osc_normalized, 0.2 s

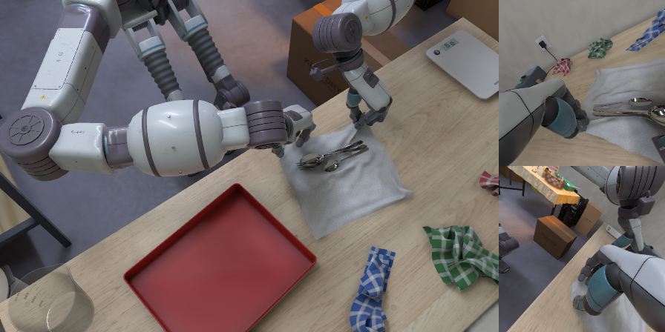R 648 -57 890, 0 0 -100, -18 98 0, 34, tips 21 31 153, 29 85 154, 6 85 154. L 700 135 892, 1 -1 -100, -91 -42 0, 0, tips 19 -51 153, 31 -58 153, 7 -64 155. Base. Camera 1067 -472 1790, -41 29 -87, 58 81 0

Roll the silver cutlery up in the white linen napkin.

[0.002, 0.003, -0.009, 0.000, 0.000, 0.007, 0.43, 0.000, 0.000, 0.000, 0.000, 0.000, 0.000, 0.000, 0.000, 0.000, -0.002, -0.003, -0.003, 0.000, 0.000, -0.021, 1.00, 0.000, 0.000, 0.000, 0.000, 0.000, 0.000, 0.000, 0.000, 0.000, 0.000, 0.000, 0.000]
